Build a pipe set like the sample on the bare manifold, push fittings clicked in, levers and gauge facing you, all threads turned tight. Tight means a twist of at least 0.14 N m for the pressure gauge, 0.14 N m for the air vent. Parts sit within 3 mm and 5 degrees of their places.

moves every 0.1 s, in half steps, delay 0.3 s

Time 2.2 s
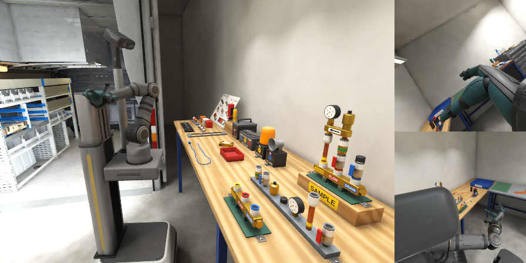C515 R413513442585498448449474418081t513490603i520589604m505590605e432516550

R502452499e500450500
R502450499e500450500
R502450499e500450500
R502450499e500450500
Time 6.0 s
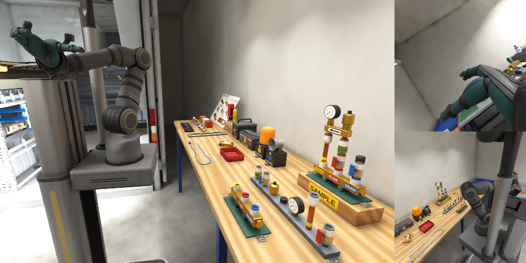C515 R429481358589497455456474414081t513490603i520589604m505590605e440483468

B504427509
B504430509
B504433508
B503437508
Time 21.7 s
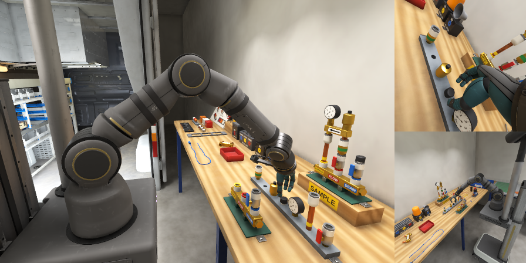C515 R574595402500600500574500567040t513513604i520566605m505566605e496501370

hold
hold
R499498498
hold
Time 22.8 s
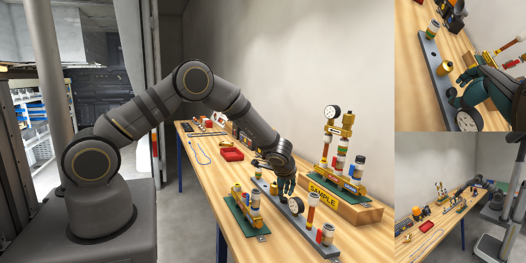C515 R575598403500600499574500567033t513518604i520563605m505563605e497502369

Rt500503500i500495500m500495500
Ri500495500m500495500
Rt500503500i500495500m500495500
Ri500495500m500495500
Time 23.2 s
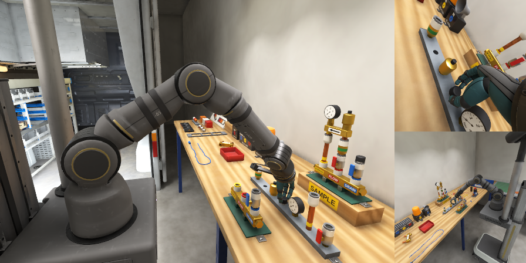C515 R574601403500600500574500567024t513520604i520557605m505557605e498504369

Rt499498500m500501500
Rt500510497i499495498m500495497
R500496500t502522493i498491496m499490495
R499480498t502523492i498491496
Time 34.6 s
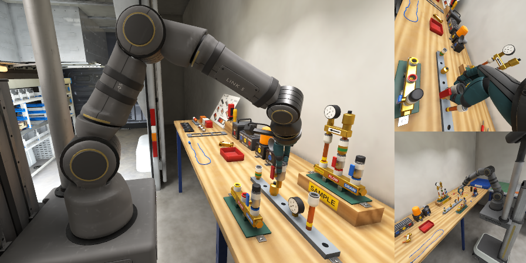C515 R556561381501600500555499584018t512523604i521553605m506555605e475481357

R449554542
R468556526
R484550512t505529488i497487495
R495530503
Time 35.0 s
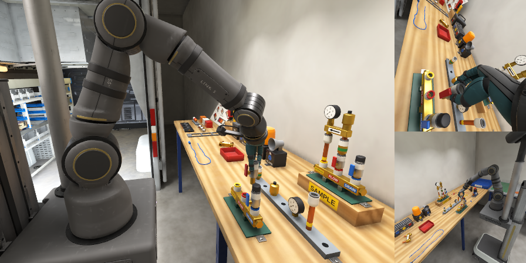C515 R541568394501600500555499584018t512523604i521553605m506555605e466477357

hold
R502502499
hold
hold
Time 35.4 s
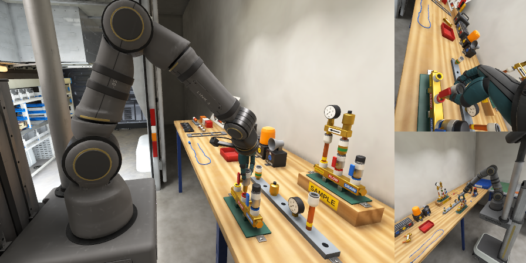C515 R539574395500600500555499584018t514523604i520554605m505555605e468478358

R502506499499498498500
R502514499497496499500
R502524499
R502528499
R501530497
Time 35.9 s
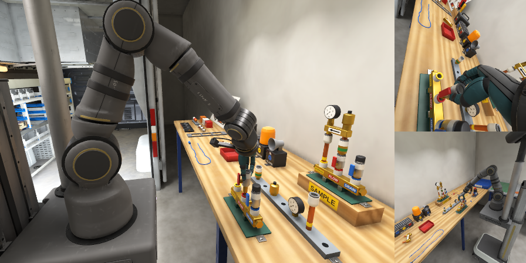C515 R539576395501600500554500584018t514523604i520554605m505554605e469478359

R501532497
R499532498
R499534498
R496532497
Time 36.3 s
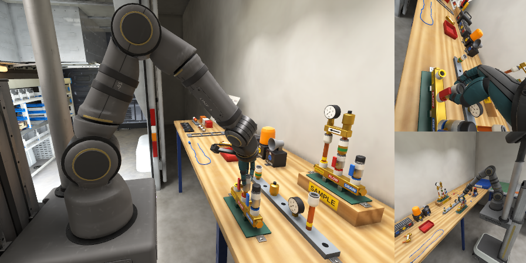C515 R539580395501600499553500585018t514523604i520554605m505554605e472479359

R495534498
R497526499
hold
hold
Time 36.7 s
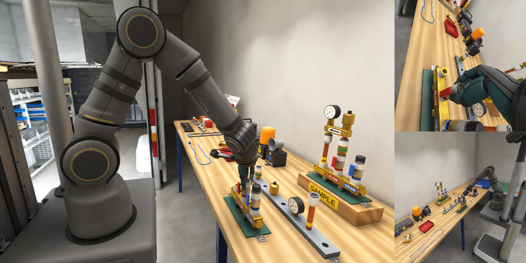C515 R539583395502600500553499585018t514523604i520553604m505554605e474480360

hold
R499516498
R499508498
R500498500
R502492499501500502500
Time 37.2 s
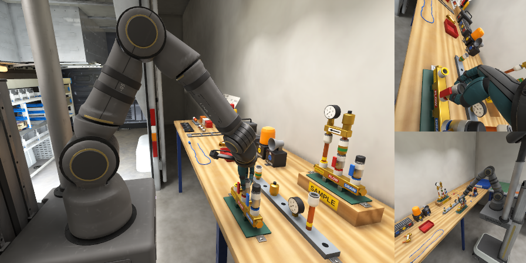C515 R539583395502600500553499585018t514523604i520553604m505555604e474480360

R502492499
hold
hold
Rt502529488i498487496
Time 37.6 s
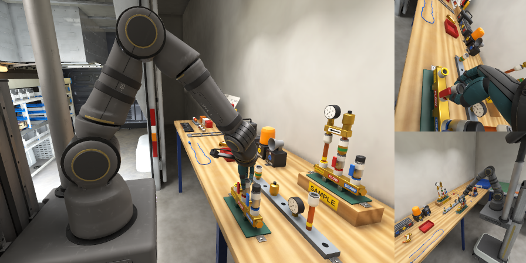C515 R539582395501600500553500585018t514523604i520554605m505554605e473480360

hold
R500496500t501523492i498490497m499489496
R500498500t500508498i499497499m500496499
R500502500t500499500i500501500m500501500
Rt500499500i500501500
Rt500499500i500502500m500502500
Rt500499500i500502500m500503500
R500498500t500495500i500506500m500506500
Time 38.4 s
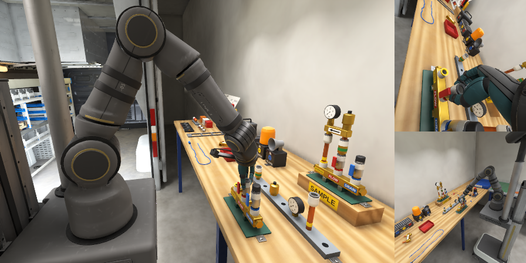C515 R539582395501600500553499585022t513521605i520555605m505555605e473480360

R502480499t500491500i500509500m500509500
R502460499t500493500m500507500
R506444508t500497500
R511442524500502500500
R528458555500504500500
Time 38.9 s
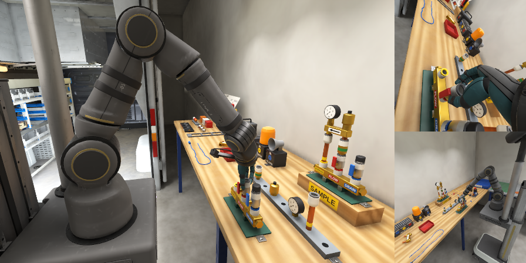C515 R539581396501600500553500585036t513514605i520563605m505563605e472479359

R542482584500506500500
R554504605500506500500e541532560
R558518614500506500500
R559524616500506500500
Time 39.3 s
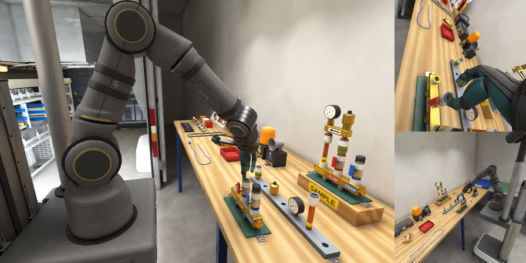C515 R542572401501600500554500584040t513513605i520565605m505566605e470479361

R557528617502506499500
R555530613502506499500
R553532608502506499500
R551536600502506499500
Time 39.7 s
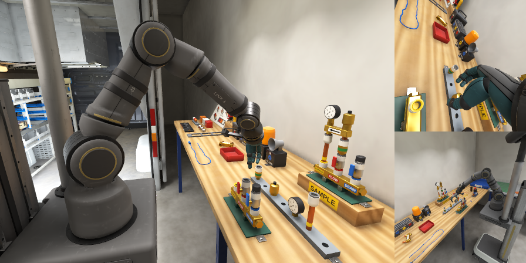C515 R552575421500600499557501582040t513513605i520565605m505566605e479488374

R546540589502506499500
R532542564
R521538541
R510526517
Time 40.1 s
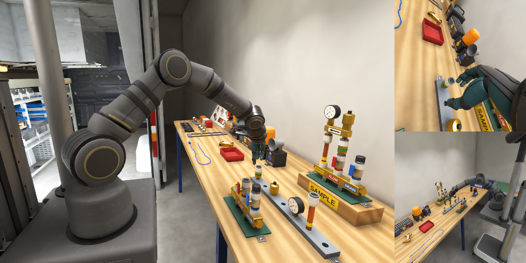C515 R561581440500600499560501580040t513513605i520565605m505566605e486502386

R504512505500502500500
hold
hold
hold
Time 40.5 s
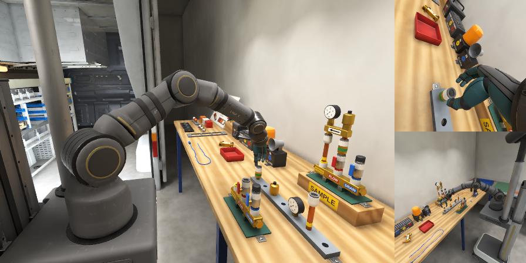C515 R565587447500600500561500579040t513513605i520565605m505566605e488509390

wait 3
R501498497
hold
hold
R501516497t499502500i500499500m500498500
R501532497502500499500t499504500i500497500m500497500
R501542497t500506500i500495500m500495500
R501538497t500506500i500495500m500495500
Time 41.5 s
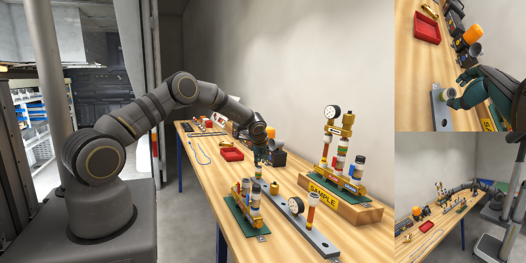C515 R565587447500600500562500579040t513513605i520565605m505566605e488509390

R500528496t500505500i500495500m500495500
R499516498t500505500i500495500m500495500
Rt500505500i500495500m500495500
Rt500505500i500495500m500495500
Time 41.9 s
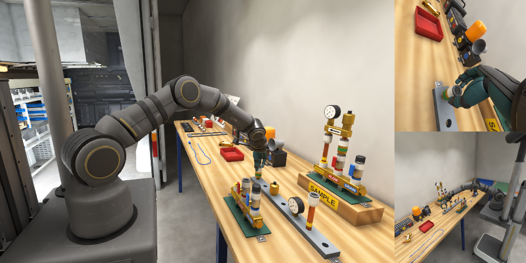C515 R565594447500600500562500579029t513519605i520560605m505560605e490512390

R501500497t500501500i499500500m500499500
Rt501513496i499495498m500495497
Rt502524491i498490496m500490495
Rt503530487i498485495m500486494
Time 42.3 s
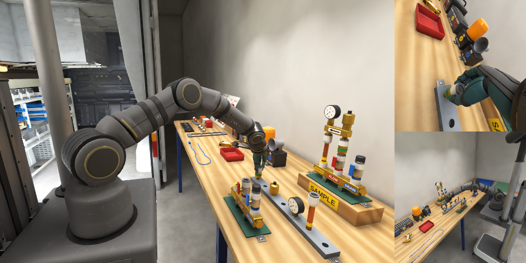C515 R565595447500600500562500579022t513522605i521556606m505556606e491512390

hold
R499488498i498485495m499485494
R499468498
R496442491
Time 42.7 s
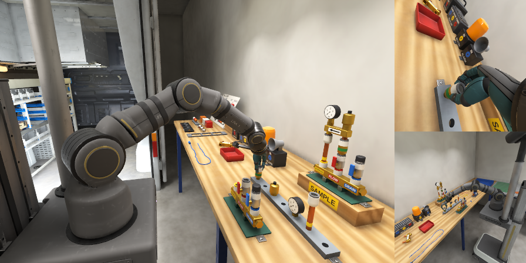C515 R565595447500600500562500579018t513525604i521556605m506556605e491512390

R488422475e472444487
R477416451e465424472
R466420428e457412456
R457428408500498500500e454408440
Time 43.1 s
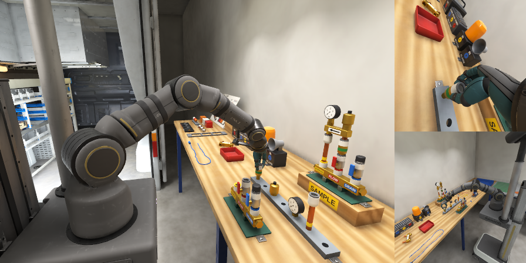C515 R565589446500600500562500579018t513525604i521555605m504556605e488507388

R451434395
R448438389
R448440388
R448442388
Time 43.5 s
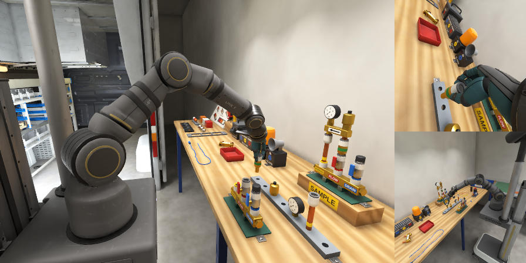C515 R559576434501600501562499579018t513525604i521555605m504556605e480491379

R448446389
R450452393
R453460399
R459476413
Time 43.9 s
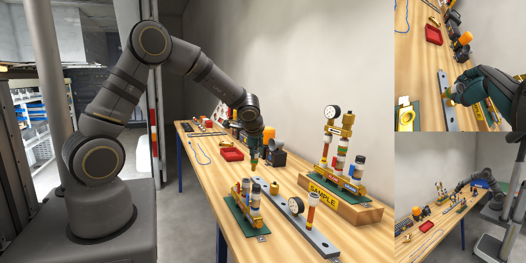C515 R550567417501600501561499579018t513525604i521555605m504556605e472482369

R470498435
R484510461
hold
R499504494
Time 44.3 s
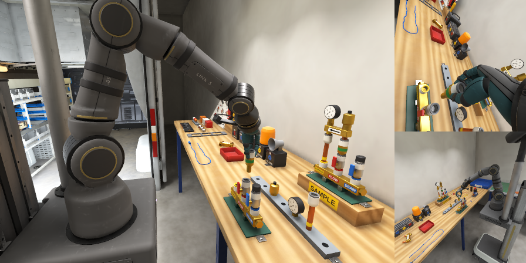C515 R540559398501600501561499579018t513525604i521555605m504556605e460475356

hold
hold
hold
R502498499
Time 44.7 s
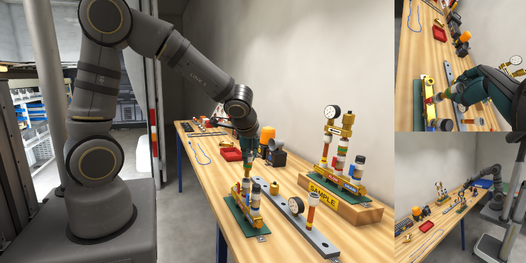C515 R539561395501600500561499579018t513525604i521555605m504556605e459475356

R502500499
R500506500503500496500
R500514500504500494500t502527488i497484494
R499522498
R499528498
R501532497
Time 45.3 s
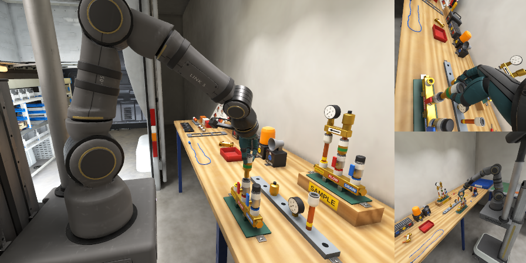C515 R539562395502600501561497579018t513525604i521555605m504556605e459475356

R502532499
R502532499
R499530498
R498528496
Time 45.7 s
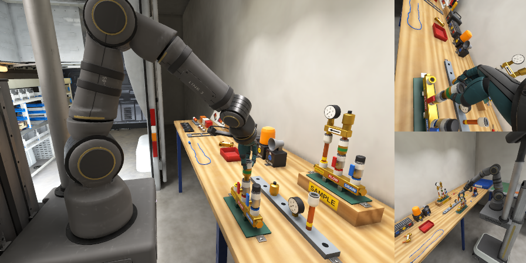C515 R539567395503600502561496579018t512525604i521555605m504556605e462475357

R498532496
R499532498498500501500t504528488i497486496
hold
hold
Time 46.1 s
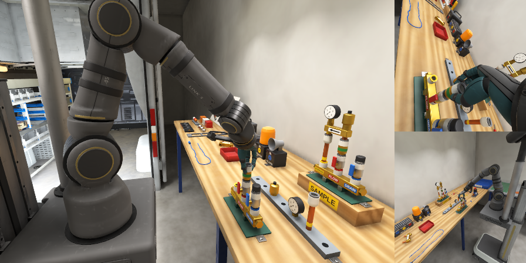C515 R539569395504600502561495579017t512525604i521555604m504555605e463476358

hold
R502518499
R502510499
R502496499
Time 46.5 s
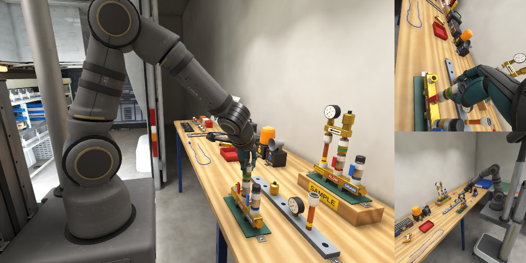C515 R539569395505600502561495579018t512525604i521555605m504556605e463476358

R502488499500502500500
hold
R502490499
hold
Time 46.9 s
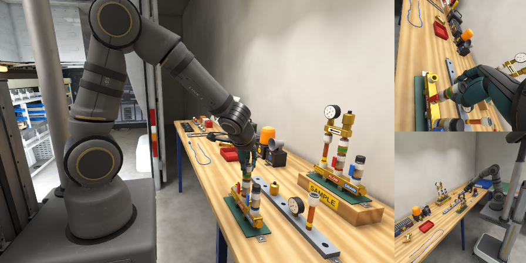C515 R539569395504600502561496579018t512525604i521556605m504556605e463476357

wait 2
R502496499t502515495i498493498m500492497
R502500499t500501500i500501500m499500500
Rt500499500m500501500
Rt500499500i500502500m500502500
Rt500499500i500502500m500502500
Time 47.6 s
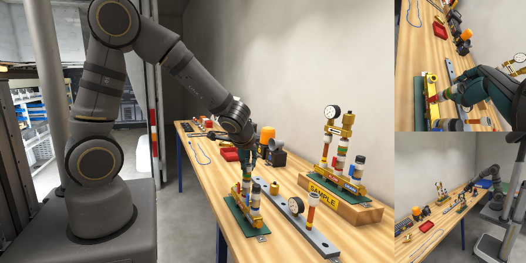C515 R539569395504600502562496578019t512524604i521555605m504556606e462476357

R502498499t500498500i500503500m500503500
R502480499t500491500i500507500m501508500
R502458499t501491500i499507500m501506500
R510442493t501494500
R525444486
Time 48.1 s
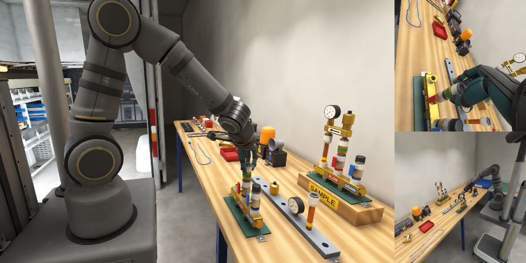C515 R539569395505600502562496578026t512521604i522559606m504560606e462475357

R557464471499504503500i499500500m501501499
R588488457499506503500
R609512445498508505500
R618526441e596544535
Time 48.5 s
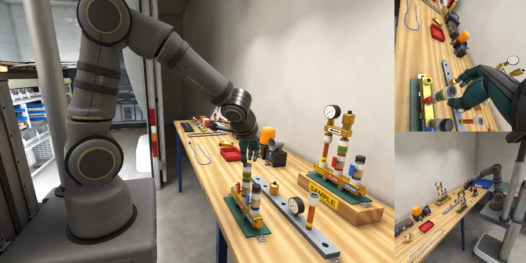C515 R541560394505600502562496578039t513514604i521565606m505565606e460475356

R616534441499506503500
R613538445499506503500
R602542448499508503500
R591546453
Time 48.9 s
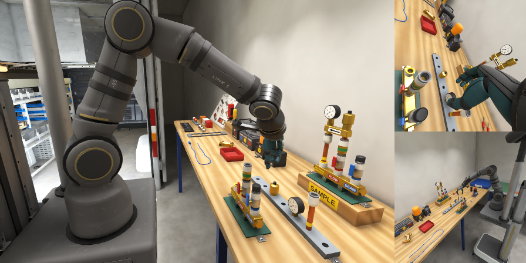C515 R560561384502600501565498576039t513513604i520565606m505566605e476482361

R566546467500506500500
R543540480
R520526491
hold
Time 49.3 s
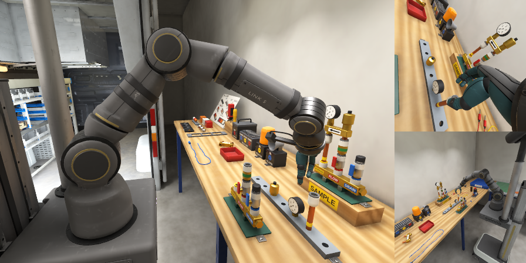C515 R577569375500600500568500574039t513513604i520565606m505566605e491493361

hold
hold
hold
hold
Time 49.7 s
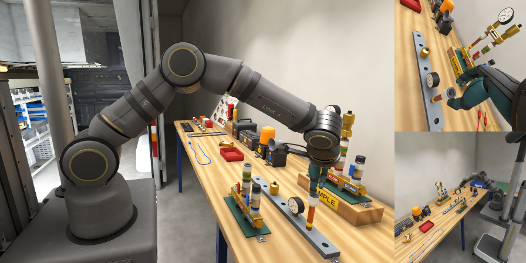C515 R581573373500600500569500573039t513513604i520565606m505566605e494496361

hold
hold
R499500503
hold
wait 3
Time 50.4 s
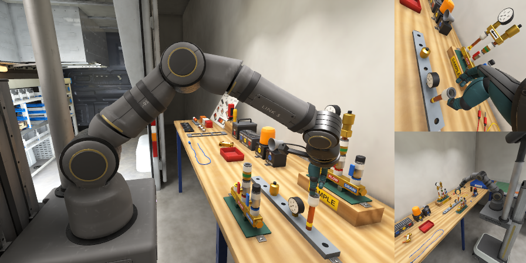C515 R581573374500600500569500573039t513513604i520565606m505566605e494495361

R501512497t500503500i500498500m500499500
R501524497t501509499i500495499m500496499
R501532497t500505500i500495500m500496500
R499530498500498500500t500504500i500495500m500496501
R500522496t499503500i500496500m500496501
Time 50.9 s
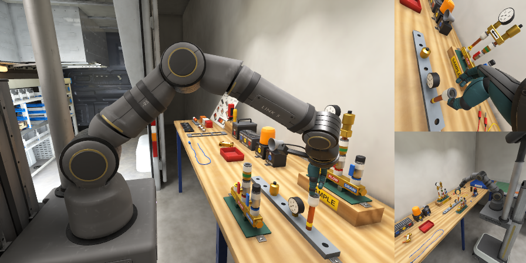C515 R581575373500600500569500573034t513517604i520563605m505564605e494496361

R499514498i500495500m500495500
Rt500503500i500495500m500495500
R500504500t500498500i501500500m500495500
Ri500501500m500495500
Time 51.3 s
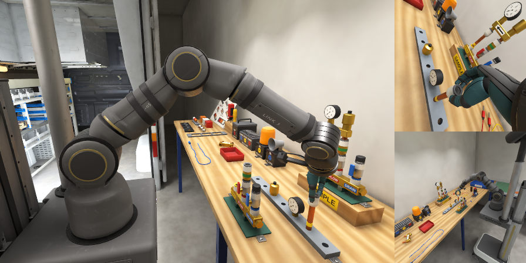C515 R581580373500600500568500573024t512521604i520557605m505559605e496498360

Rt501506499i499496499m500498499
Rt502519495i498490497m500494497
R500496500
R500480500
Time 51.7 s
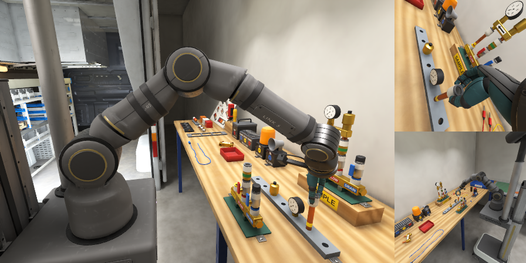C515 R581580373500600500568500573023t513520604i520556605m505554605e496498360

R500458500t501519494i499489497m499492497
R496432502t502521493
R490414507t502522493i498488496m500491496
R475406518i498487496m500490496
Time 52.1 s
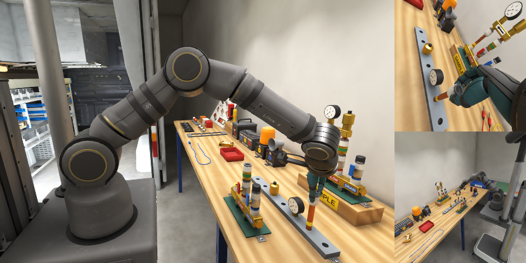C515 R581577373500600500568500573020t513522604i520555605m505554605e495497361

R458410533t502522492
R439428548t502525490i498486495m499488495e430446515
R424448560t503528489i497484495m499487495e421448515
R413468569500500500500t503528488i497484494m500487494
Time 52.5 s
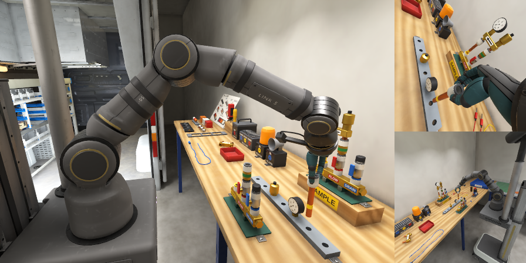C515 R578564375500600500568500573019t513523604i520555605m505554605e490492361

R409480574
R405488575
R405494575
R407498574
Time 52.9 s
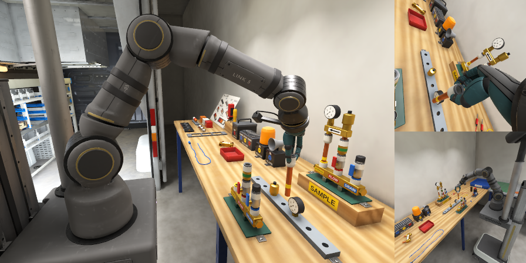C515 R563555388501600500568499573018t512523604i520554605m505554605e474481363

R412500572
R419506567
R428512558
R447522542
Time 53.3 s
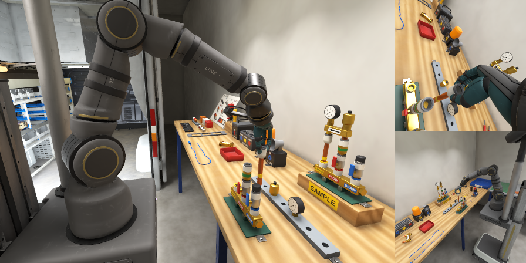C515 R547554402501600500568499573018t512523604i520554605m505554605e462476360

R468524526
R485520511
hold
hold
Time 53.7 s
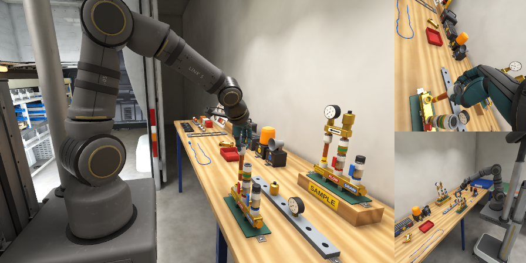C515 R537557410501600500568500573018t512523604i520554605m505554605e458475359

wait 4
R504500498
hold
hold
hold
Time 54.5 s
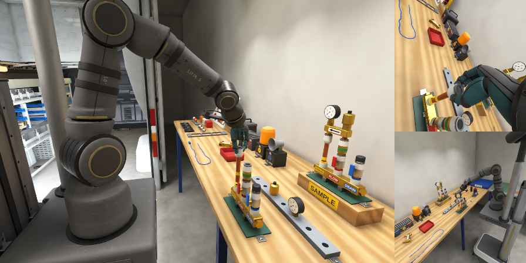C515 R535559411500600500568500573018t512523604i520554605m505554605e458475359

R501506497
R502514499502500499500
R502524499
R502530499
R500532500
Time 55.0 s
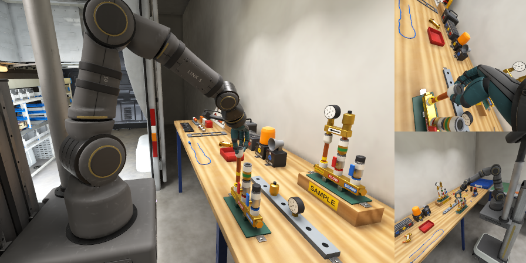C515 R536560411501600500568499573018t512523604i520554605m505554605e458475360

R502532499
R499532498
R498530496
R498528496
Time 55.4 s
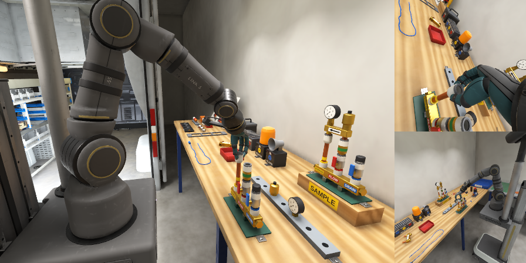C515 R536565411501600501568499573018t512523604i520554605m505554605e461476362

R498530496
R499528498
R498524496499500503500
hold
